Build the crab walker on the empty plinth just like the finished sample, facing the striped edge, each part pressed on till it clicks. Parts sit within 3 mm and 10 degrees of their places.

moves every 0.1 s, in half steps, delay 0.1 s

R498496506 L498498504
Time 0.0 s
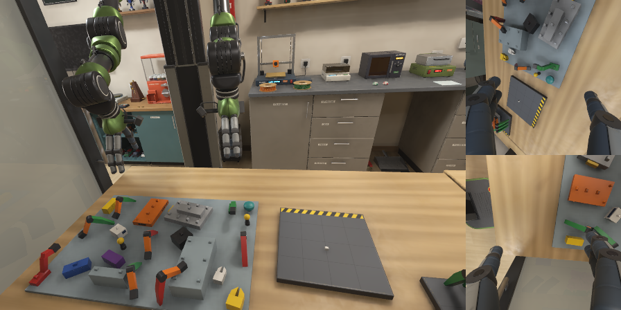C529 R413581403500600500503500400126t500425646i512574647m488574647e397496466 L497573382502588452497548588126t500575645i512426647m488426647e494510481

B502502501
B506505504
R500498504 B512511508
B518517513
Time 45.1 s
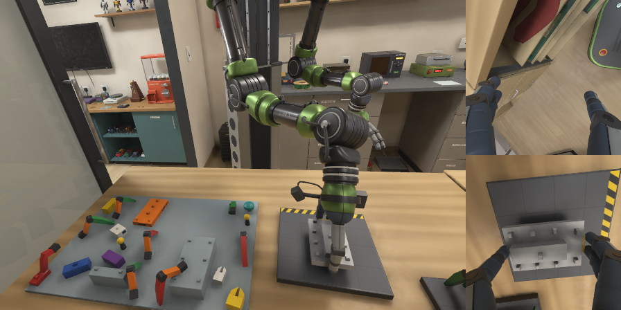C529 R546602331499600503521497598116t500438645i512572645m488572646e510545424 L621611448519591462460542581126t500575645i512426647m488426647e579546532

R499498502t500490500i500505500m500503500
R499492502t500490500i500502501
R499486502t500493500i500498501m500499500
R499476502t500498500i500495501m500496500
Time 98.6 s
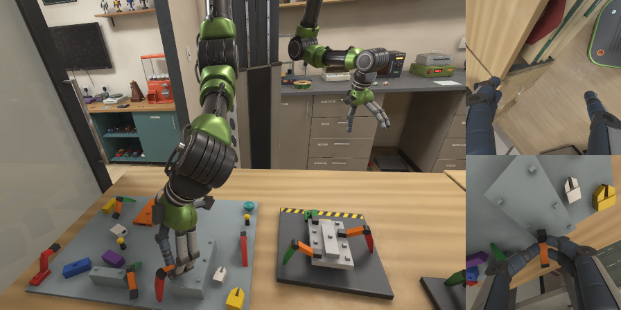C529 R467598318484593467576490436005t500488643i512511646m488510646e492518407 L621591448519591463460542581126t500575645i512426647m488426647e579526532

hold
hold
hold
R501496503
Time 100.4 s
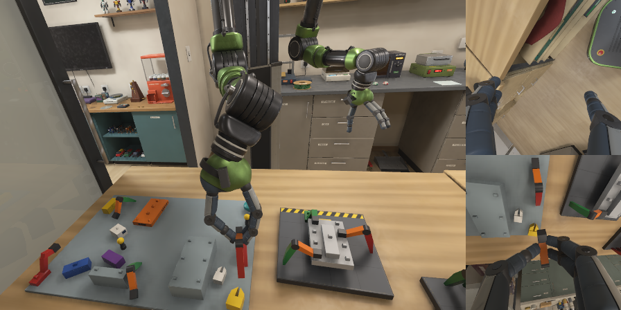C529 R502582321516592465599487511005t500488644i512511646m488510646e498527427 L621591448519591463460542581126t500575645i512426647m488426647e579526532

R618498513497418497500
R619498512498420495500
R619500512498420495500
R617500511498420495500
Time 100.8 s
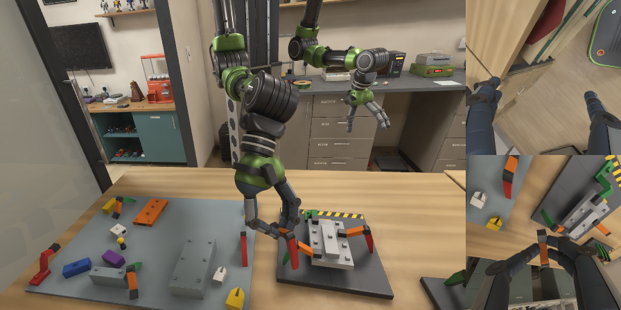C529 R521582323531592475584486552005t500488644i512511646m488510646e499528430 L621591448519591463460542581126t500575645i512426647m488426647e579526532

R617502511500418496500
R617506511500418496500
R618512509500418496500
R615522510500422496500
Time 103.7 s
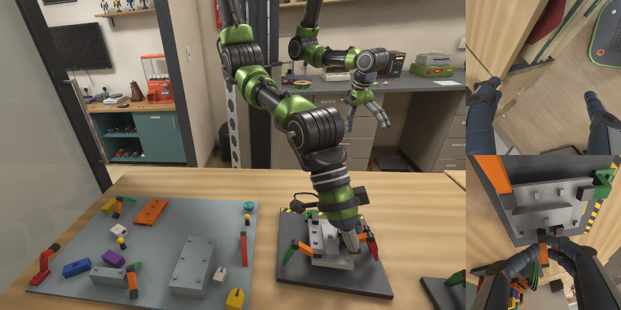C529 R555595326542590507518484597005t500488644i512511646m488510646e507523419 L621591448519591462460542581126t500575645i512426647m488426647e579526532

R504506502
R506508501t500529484i500473485m500472484
R504508502
R502506501
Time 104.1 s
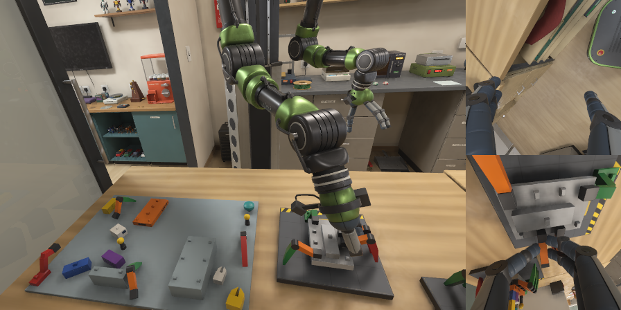C529 R556596326542591507518484597006t500488644i512511646m488510646e507523418 L621591448519591462460542581126t500575645i512426647m488426647e579526532

R499504502
hold
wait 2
Rt500516493i500486493m500485493
Rt500499500i500499500m500499500
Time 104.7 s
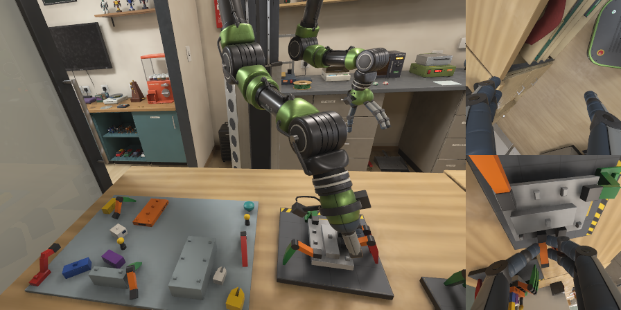C529 R556597326542591507518484597006t500488644i512511646m488510646e508523418 L621591448519591462460542581126t500575645i512426647m488426647e579526532

R499496502t500499500i500501500m500501500
Rt500498500i500502500m500503500
Rt500498500i500503500m500503500
R499494502
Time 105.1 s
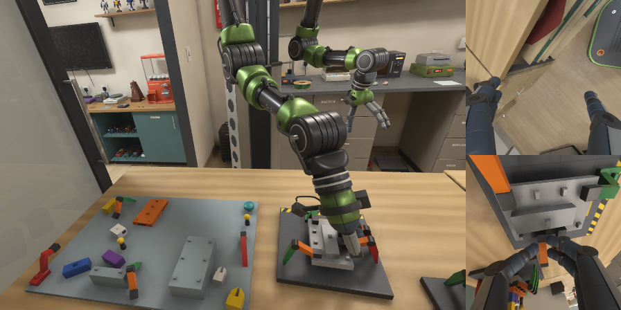C529 R556597326542591507518484597010t500485645i512513646m488512647e508523418 L621591448519591462460542581126t500575645i512426647m488426647e579526532

R497490501502498501500m500502500
R495484502504494500500t500501500
R493482501509490499500t500501500i500502500m500503500
R488480502513488499500t500502501i500496500m500496500
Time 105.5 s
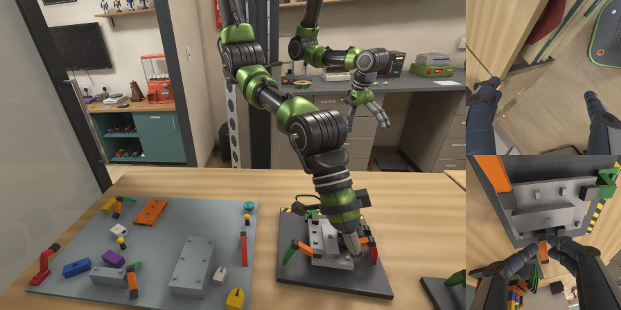C529 R556596326541591508518483597014t500484645i512515646m488514647e508523418 L621591448519591462460542581126t500575645i512426647m488426647e579526532

R488486502513488499500t500503501m500495500
R490492502511490500500t500503501
R493498501t500502500i500499500m500499500
R497502503504496500500t500507497i500494498m500494498
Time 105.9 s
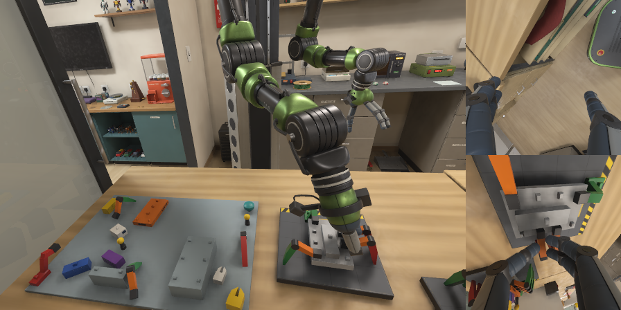C529 R554594326541590517512477597008t500486646i512512646m488511647e507521414 L621591448519591463460542581126t500575645i512426647m488426647e579526532

R498508504t500502500i500498500m500499500
R501512503t500507497i500495498m500494498
R502518501t500512494i500491496m500490496
R504522502t500501500i500499500m500499500
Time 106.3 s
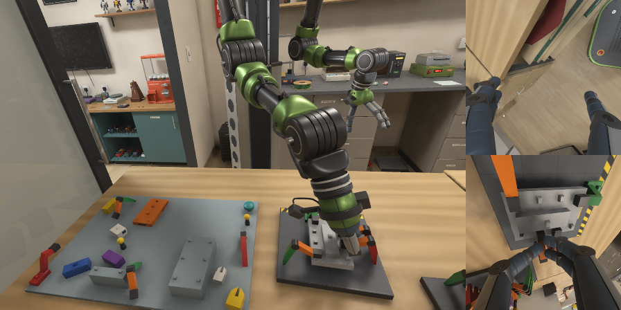C529 R554595326541589519510475596000t500491644i512509646m488508646e508520413 L621591448519591462460542581126t500575645i512426647m488426647e579526532

R505524504t500497502i500502501m500503502
R505530504t500500501i500498500m500500501
R507532505t500505497i500495498m500496499
Rt500508496i500493498m500495499
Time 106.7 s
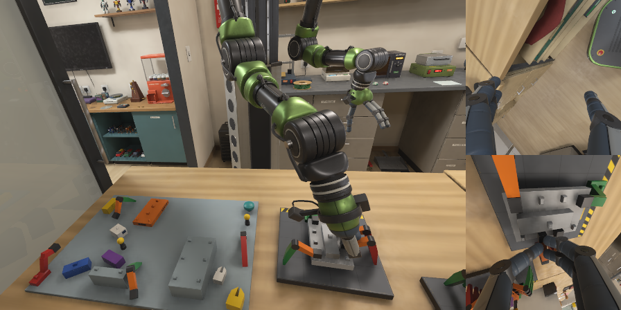C529 R554596325542589519510475596000t500491645i512509645m488506644e508519411 L621591449519591462460542581126t500575645i512426647m488426647e579526532

R507530505t500506497i500494498
Rt500509496i500492498m500493499
Rt500512494i500489496m500491497
Rm500490497
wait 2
R505516504t500513494i500488496
R502502505t500512494
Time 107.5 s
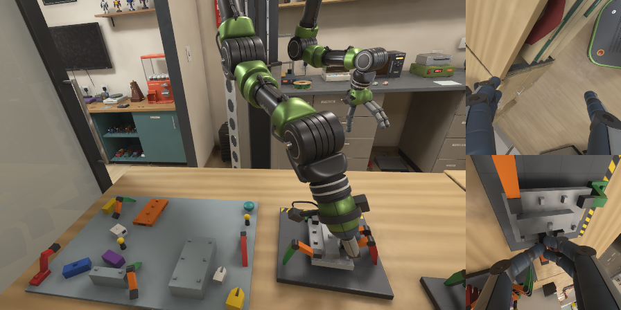C529 R554596326542589519509475596000t500493643i512509645m488506644e508519410 L621591449519591462460542581126t500575645i512426647m488426647e579526532

R500490504t500508496i500492498m500493499
R494478504t500498500i500501500m500503501
R463460500496502509500t500484502i500515501m500517503
R424446496494504515500t500478502i500520501m500523503
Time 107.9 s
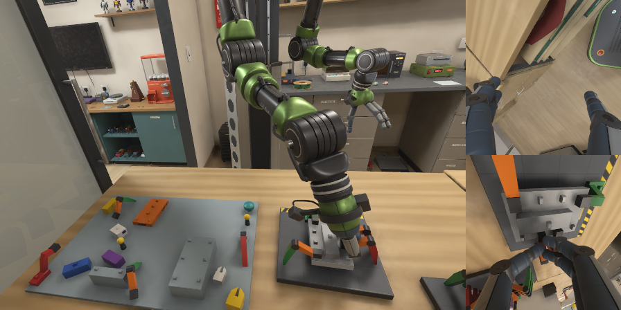C529 R554595325541589519510475596000t500492643i512508645m488506644e508520412 L621591448519591463459542581126t500575645i512426647m488426647e579526532

R380454497491506522500t500482502m500518502
R353472494489508526500i500509500
R339486490489508530500t500498500
R334494486489508532500
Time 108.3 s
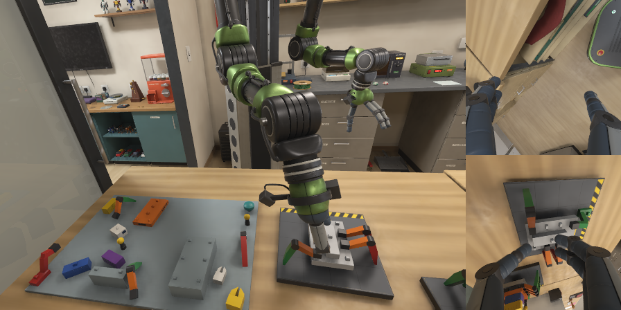C529 R535588324531594513515481597037t500472646i512526646m488526647e503523417 L621591448519591462460542581126t500575645i512426647m488426647e579526532

R334500486490508533500
R333502488490508533500
R335510490490508533500
R341522491491508531500
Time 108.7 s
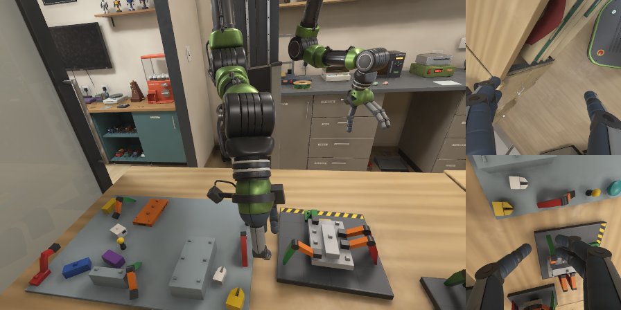C529 R509588322515599507522489597037t500472646i512527646m488526647e498525421 L621591448519591463460542581126t500575645i512426647m488426647e579526532

R372540493493506525500
R411556495495504517500
R451558497497502512500
R478548500
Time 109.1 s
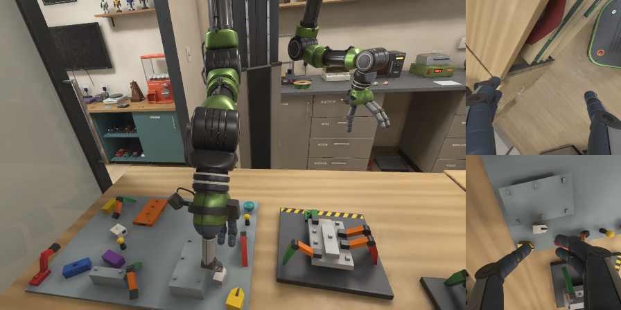C529 R489595320503600504526496596037t500472646i512527646m488526647e494525421 L621591448519591462460542581126t500575645i512426647m488426647e579526532

R493532501
R498518504
hold
R501504503
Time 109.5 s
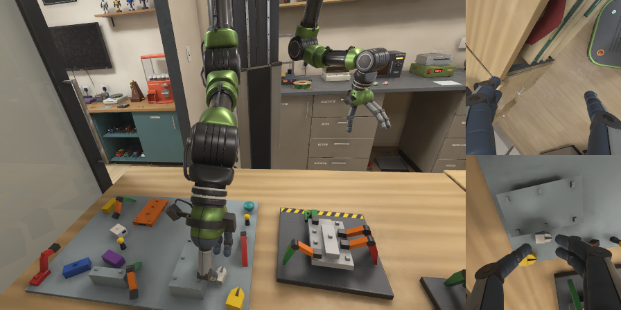C529 R487600320501600504527496596037t500472646i512527646m488526647e493524420 L621591448519591463460542581126t500575645i512426647m488426647e579526532

hold
hold
hold
hold
hold
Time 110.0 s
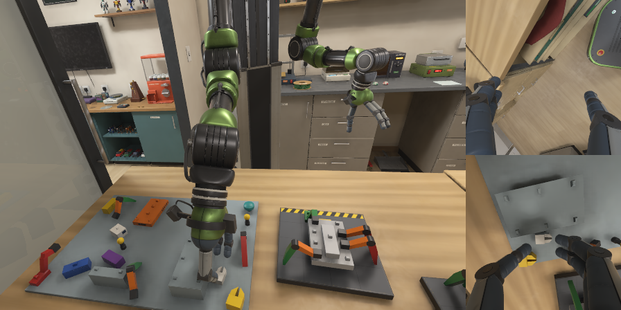C529 R488601320501600503527497596037t500472646i512527646m488526647e494524419 L621591448519591463460542581126t500575645i512426647m488426647e579526532

R500512500498506499500
R500528500499510497500
R500542500
R500544500500506500500t500505500i500497501m500495500
R500538500i500496501m500494500
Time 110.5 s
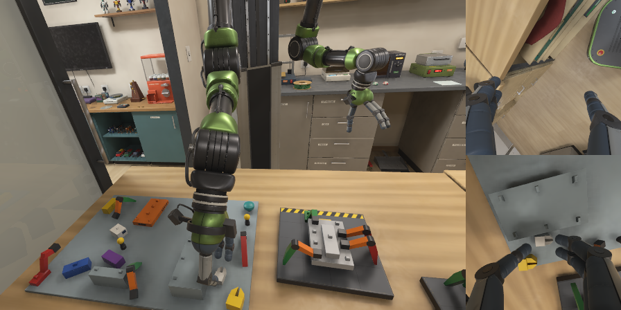C529 R488604320502600503530497595037t500472646i512527646m488526647e494524418 L621591448519591462460542581126t500575645i512426647m488426647e579526532

R502528501t500506500i500495500
R501516503t500506500i500494500m500494500
R501508503t500506500i500494500m500494500
Rt500501500i500499500m500499500
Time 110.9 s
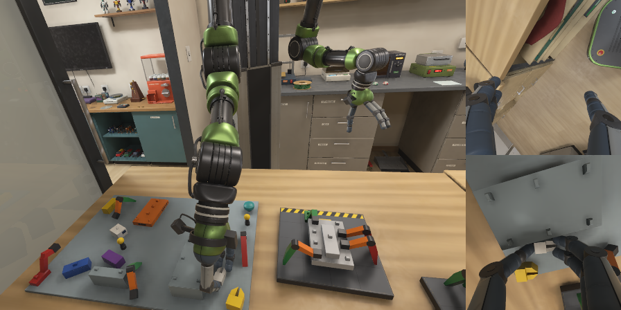C529 R488609319501600503531497595026t500479646i512523647m488521647e494523416 L621591448519591463460542581126t500575645i512426647m488426647e579526532

Rt500514494i500489496m500489496
Rt500527486i500479491m500480491
Rt500535479i500472487m500472486
Rt500533481m500473487
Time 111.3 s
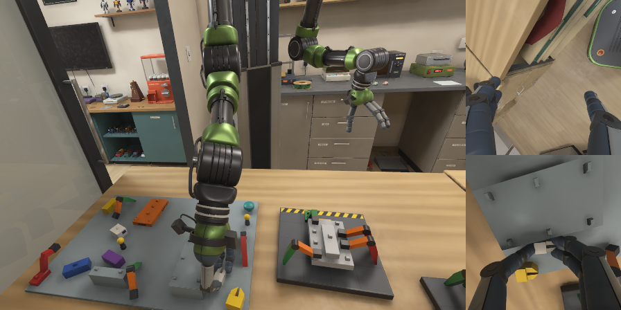C529 R488610319501600503531497595022t500481645i512521646m488519646e494523415 L621591448519591462460542581126t500575645i512426647m488426647e579526532

R500500504t500532482
R500496504
R500488504
R500474504
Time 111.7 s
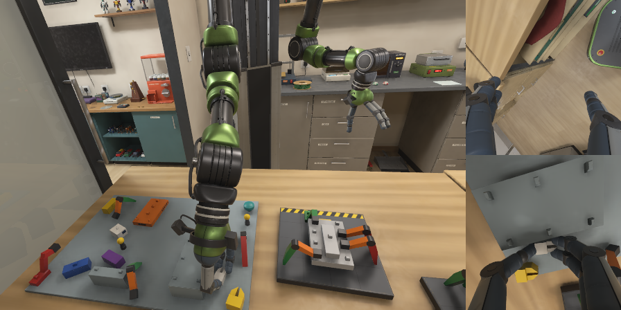C529 R488610319501600503531497595020t500482644i512521646m488518646e494523415 L621591448519591463460542581126t500575645i512426647m488426647e579526532

R499464502
R499468502
hold
R500490504
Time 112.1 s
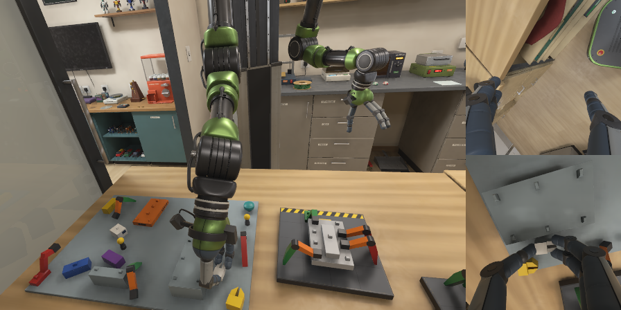C529 R488606319501600503531497595020t500482644i512521646m488518646e494523417 L621591448519591463460542581126t500575645i512426647m488426647e579526532

hold
hold
hold
R499476508500502500500
R498454519500506500500
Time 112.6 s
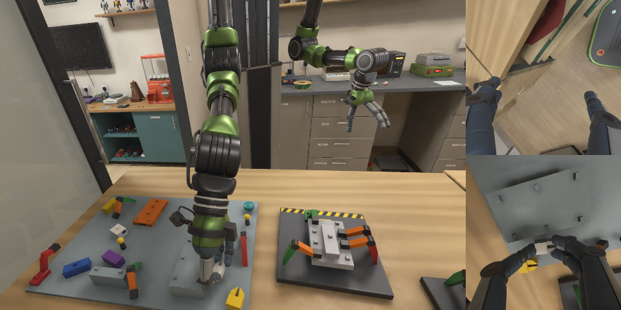C529 R488605320501600503531497595020t500482644i512521646m488518646e494524418 L621591448519591463460542581126t500575645i512426647m488426647e579526532

R494444550500514500500
R491450581503524499500
R488468610503530499500
R489482623503536499500
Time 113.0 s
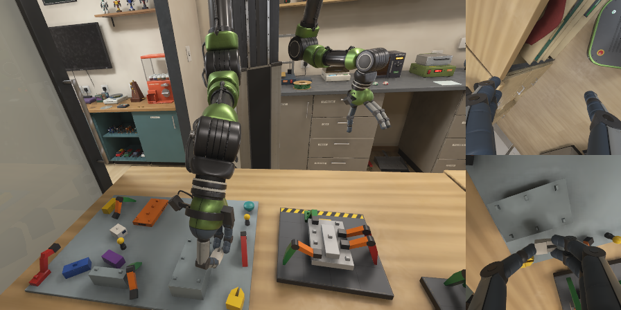C529 R487598325501600503537497593020t500482644i512521646m488518646e494527425 L621591448519591463460542581126t500575645i512426647m488426647e579526532

R486500629504536500500t500531483i500471487m500473487
R489514623504536500500
R489538602504530500500
R492556575503522499500
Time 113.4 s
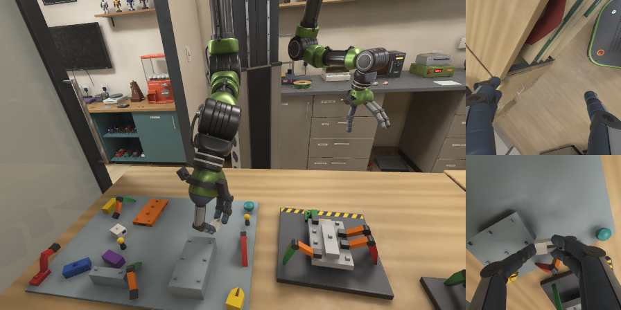C529 R485597344503600504554495584020t500482644i512521646m488517646e494531443 L621591448519591462460542581126t500575645i512426647m488426647e579526532

R496558546t500529484i500467484m500486494
R497550523502506501500
R500534511
R500520504
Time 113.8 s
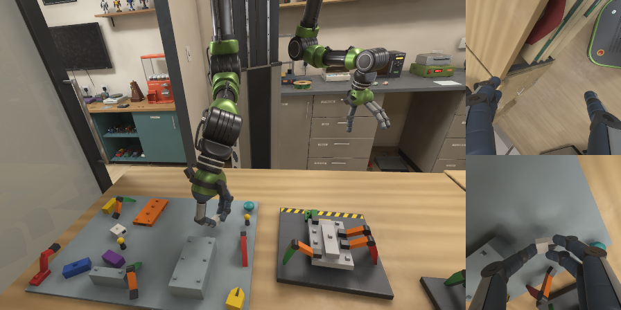C529 R484605354504600505562494579016t500484643i512523647m488510643e494531449 L621591448519591462460542581126t500575645i512426647m488426647e579526532

hold
R499504502
hold
Rt500529485i500466483m500487495
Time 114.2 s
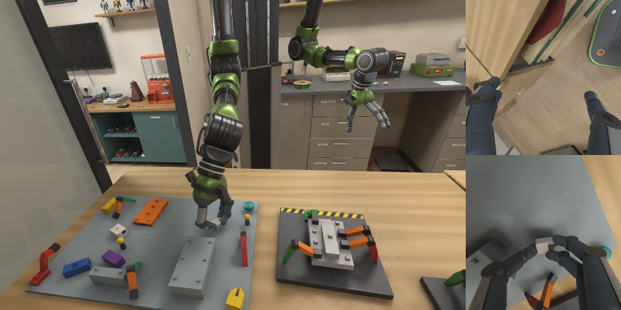C529 R484608354503600506562494578016t500484643i512523647m488510643e494531449 L621591448519591463460542581126t500575645i512426647m488426647e579526532

hold
hold
hold
R500502500502500496500
